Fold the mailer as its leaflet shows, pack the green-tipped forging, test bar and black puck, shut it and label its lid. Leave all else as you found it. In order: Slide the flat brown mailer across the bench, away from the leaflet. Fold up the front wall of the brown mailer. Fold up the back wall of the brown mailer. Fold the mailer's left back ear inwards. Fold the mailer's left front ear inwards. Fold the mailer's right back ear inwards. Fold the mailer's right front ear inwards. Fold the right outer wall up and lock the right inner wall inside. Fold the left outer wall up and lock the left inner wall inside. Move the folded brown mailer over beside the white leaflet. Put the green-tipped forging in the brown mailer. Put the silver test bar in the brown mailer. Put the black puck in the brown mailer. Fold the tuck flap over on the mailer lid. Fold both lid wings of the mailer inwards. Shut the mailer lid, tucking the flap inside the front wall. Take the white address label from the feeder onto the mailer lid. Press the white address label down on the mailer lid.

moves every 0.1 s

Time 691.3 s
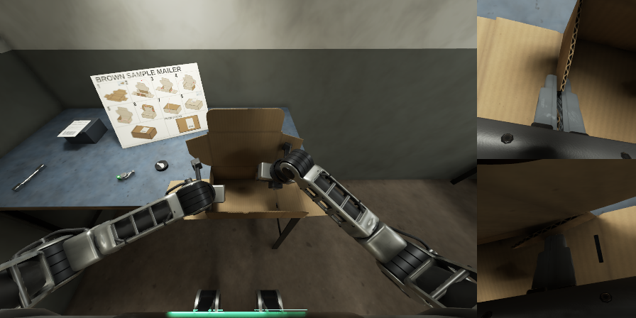C549 R520627335478589541597524501000e581596262 L474628323500584555600500501003e409593263 E500549

R498500504
hold
R500500501
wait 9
R500501501
hold
hold
hold
R503501495500500501500
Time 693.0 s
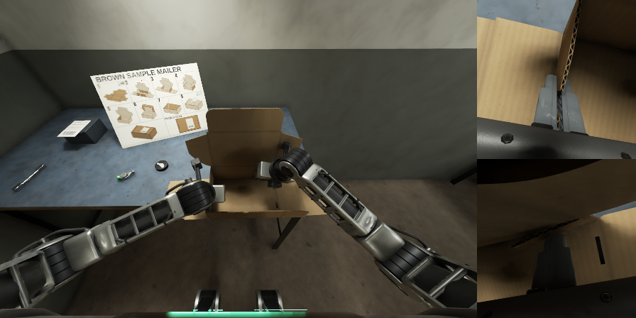C549 R520627335478589541597524501000e580596263 L474628323499584555600500501003e409593263 E500549

R507501488500500502500
R514503484499504505500
R517503484497508509500
R517503488496509512500
R516502494496510514500
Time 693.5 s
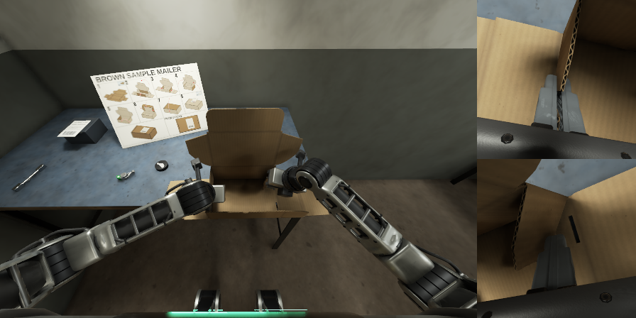C549 R526628328470587540593536491000e588597252 L474628323500584555600500501003e409593264 E500549

R516501498496511515500
R517500498496510514500
R526496495493506510500
R535492490489500506500
R535491481489492501500
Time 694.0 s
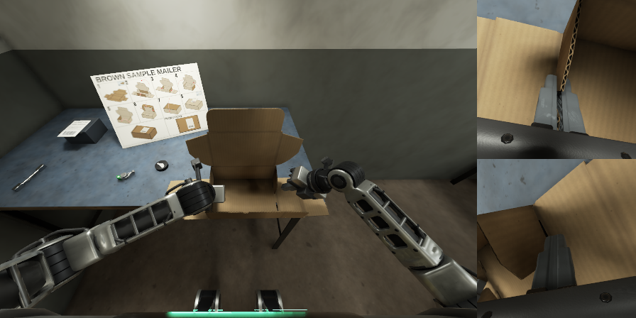C549 R539626325457583534581553474000e597592244 L474628323500584555600500501003e409593263 E500549

R529493472492486496500
R523496467495484493500
R520498465496483492500
R517500461496484493500
R513501458497486494500
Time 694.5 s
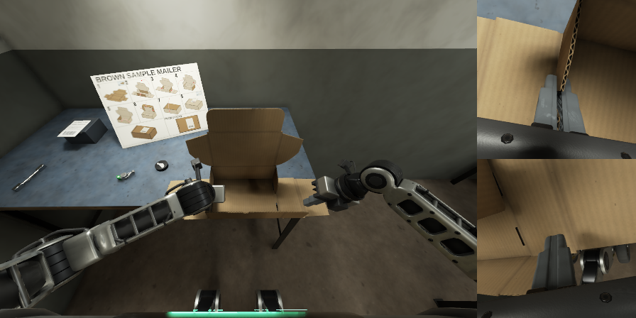C549 R552624307460591513591541493000e611580238 L474628323500584555600500501003e409593263 E500549

R501505457498490496500
R488509462
R477510480
R473508501
R481505519
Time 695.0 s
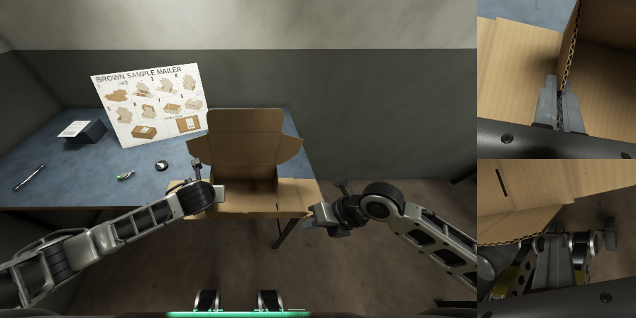C549 R545627293462592509593538501000e611580232 L474628323500584555600500501003e409593264 E500549

R492502528
R494501531499500499500
R490500531
R483500528499499498500
R477501522497499497500
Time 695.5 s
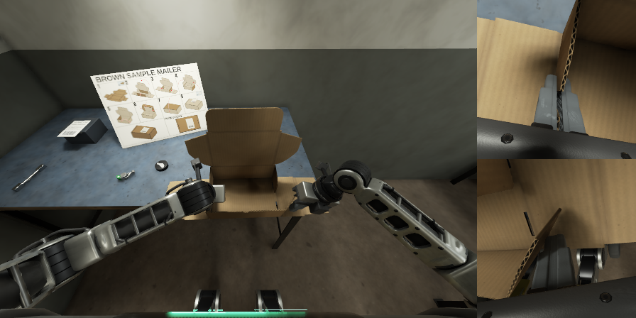C549 R539628308464593507593536501000e601588247 L474628323499584555600500502003e409593264 E500549

R472500514494498496500
R469500506491497495500
R469500497489496494500
R471500488488496494500
R478500484490497496500e483502515
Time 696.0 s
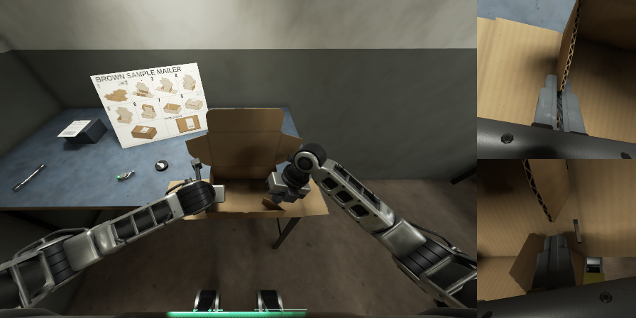C549 R524628309474596489596527501000e586593264 L474628322500584555600500501003e409593263 E500549

R486500484493498499500e496498507
R494501490e502497502
R499500496
hold
hold
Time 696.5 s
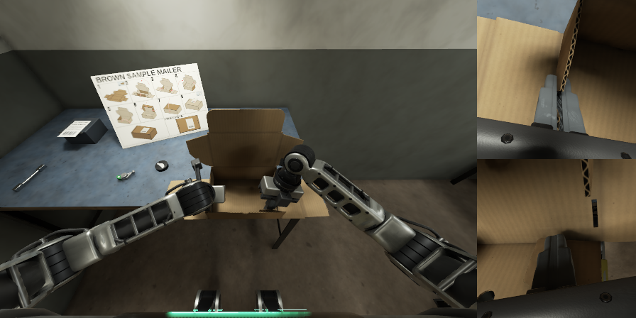C549 R520628305475595482597526501000e585592266 L474628323500584555600500500003e409593263 E500549

hold
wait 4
R500501502
R503501507501501500500
R508500513504501500500
R516500516507502502500
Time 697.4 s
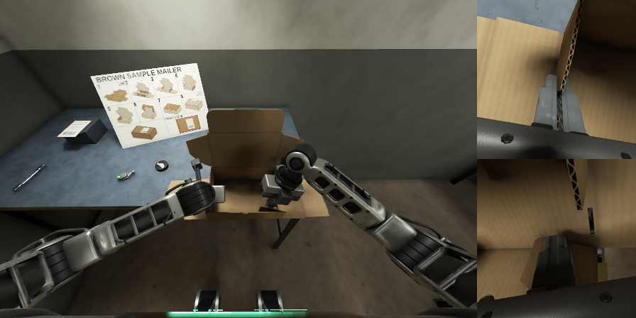C549 R522628307475596485597526501000e586592266 L474628323500584555600500500003e409593263 E500549

R521500515510503505500
R526501510512503506500
R528500503511504506500e527496467
R529497493505507510500e528494461
R530495484500509513500e530487457
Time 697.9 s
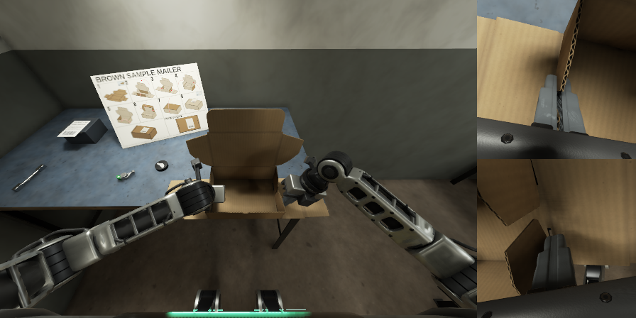C549 R536627310462593504593538498000e599588252 L474628323500584555600500500003e409593263 E500549

R531493481497510515500e530481456
R531493480496510516500
R532495483495510516500
R533498487494510515500
R536503494494511515500
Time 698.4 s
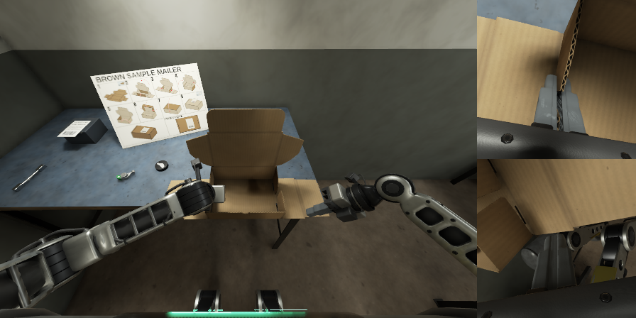C549 R553624301438578507576561478000e613577230 L474628323500584555600500500003e409593263 E500549

R539507500494511515500
R541511506493510514500
R541513510492510513500
R535512511493509512500
R526510508495507509500
